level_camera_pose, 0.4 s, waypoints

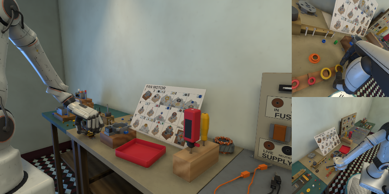R -299 353 872, 4 100 0, 100 -4 -3, 13, tips 25 41 155, 25 89 157, 9 62 98, -14 57 88, -30 57 79. Base. Camera 366, 0 17 99, 100 1 0
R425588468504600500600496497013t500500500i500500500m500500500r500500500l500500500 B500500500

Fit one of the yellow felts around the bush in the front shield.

R425585468504600500600496497000t501504499i501496498m500500497r500502496l500501497
